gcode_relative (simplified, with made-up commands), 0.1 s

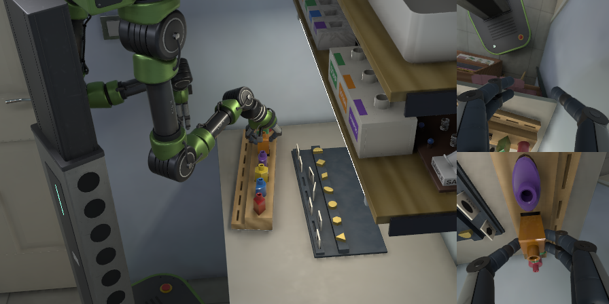R 510 -39 915, 24 33 -91, -79 61 1, 32, tips 0 -25 145, 12 24 146, -12 24 147. L 335 191 939, 0 1 -100, 38 93 0, 60, tips 0 39 145, 12 -38 146, -12 -38 146. Base. Camera -474 -1446 2108, 42 69 -59, 84 -55 -5

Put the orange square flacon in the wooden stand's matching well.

T1 G91 G1 X-0.1 Y-0.3 Z-2.1 A0.0 B0.0 C0.0 S16.7
T2 G91 G1 X0.0 Y0.0 Z0.0 A0.0 B0.0 C0.0 S60.0
